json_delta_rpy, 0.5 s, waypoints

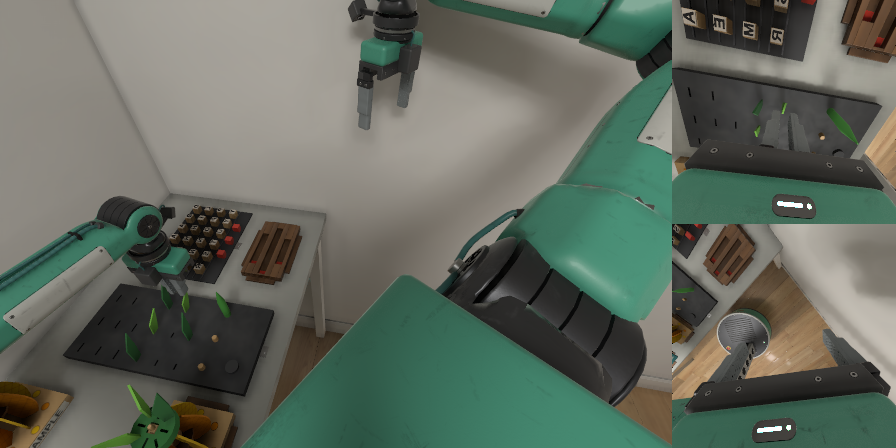R 410 -527 402, 0 0 -100, 0 -100 0, 110. L 608 -98 87, -1 0 -100, -85 -53 1, 13. Base. Camera 110 -63 656, 47 -52 -71, -74 -67 0

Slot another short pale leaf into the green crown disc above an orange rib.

{"right": {"position": {"x": -0.2, "y": -0.2, "z": -0.1}, "rotation": {"roll": 0.0, "pitch": -0.1, "yaw": 0.0}}, "left": {"position": {"x": -0.1, "y": 0.1, "z": -43.4}, "rotation": {"roll": 0.0, "pitch": -0.3, "yaw": 0.1}}}
